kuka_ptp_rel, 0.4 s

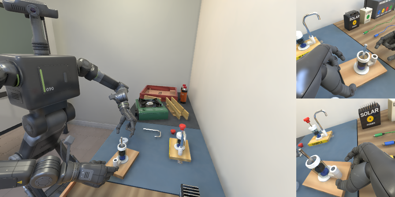R joints 41 53 -71 101 66 -9 60, 464 -100 869, -1 84 -54, 100 2 0, 34, tips 15 13 124, 15 80 126, 6 44 74, -10 40 66, -22 40 60. L joints 39 48 -58 120 37 -50 71, 430 70 914, -1 -54 -84, -99 10 -5, 44, tips 15 -6 122, 15 -87 122, 7 -43 74, -10 -39 64, -22 -40 57. Torso joints 336. Base. Camera 767 -464 1327, -35 88 -32, 92 38 4

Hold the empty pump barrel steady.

R: GRIP(33.6)
L: PTP_REL {A1 3.03, A2 1.51, A3 -7.15, A4 4.66, A5 -6.83, A6 -14.19, A7 -10.06}
L: GRIP(45.3)
L: SET_ring({ring_x 0.0, ring_y -1.2, ring_z 0.5})
